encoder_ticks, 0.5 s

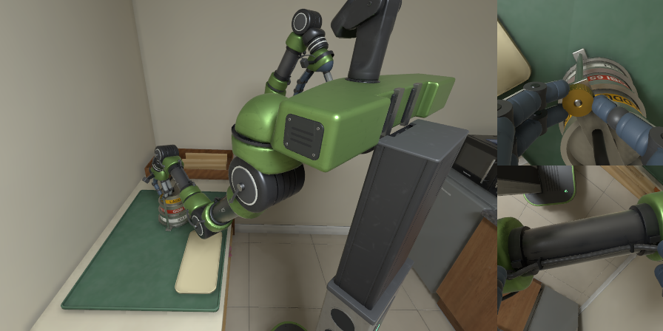R joints -5 80 126 -4 114 2, 276 -197 1513, 0 0 -100, 100 0 0, 126, tips 0 -75 146, 12 74 147, -12 74 147. L joints -2 35 81 -12 -77 -164, 721 217 1043, -1 0 -100, 96 27 -1, 18, tips 0 18 145, 12 -18 146, -12 -17 146. Torso joints 699. Base. Camera -205 534 1697, 65 -59 -48, -66 -75 3
1989,2957,3479,2006,3350,2076,126,0,-75,146,12,74,147,-12,74,147,2021,2446,2966,1916,1166,186,18,0,18,145,12,-18,146,-12,-17,146,699,0,0,2048

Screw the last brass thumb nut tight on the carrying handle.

1988,2957,3479,2006,3350,2077,126,0,-75,146,12,74,147,-12,74,147,2031,2439,2976,1966,1180,117,4,0,10,142,12,-12,145,-12,-12,144,699,0,0,2048
